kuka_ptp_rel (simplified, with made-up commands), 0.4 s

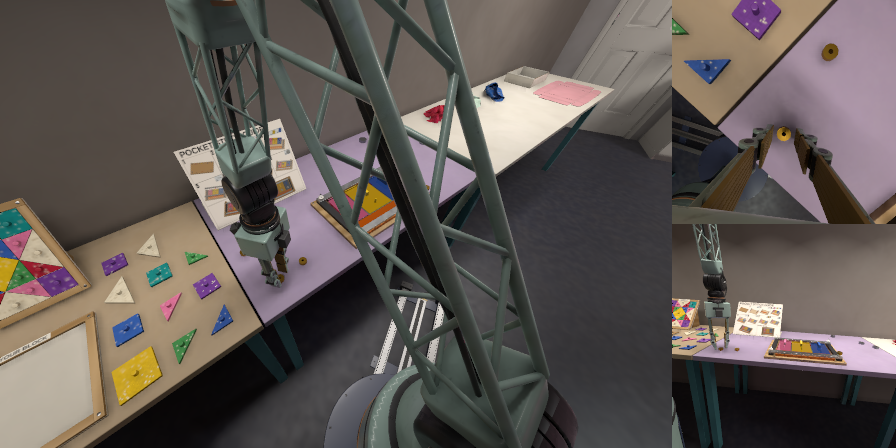R joints -31 33 135 1 13 -31, 485 275 39, -1 0 -100, 88 -47 -1, 43. Torso joints 37. Base. Head -13 48. Camera 57 192 705, 66 -15 -74, -23 -97 0

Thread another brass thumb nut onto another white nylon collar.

PTP_REL {A1 -0.02, A2 0.88, A3 0.09, A4 0.03, A5 -0.97, A6 -0.02}
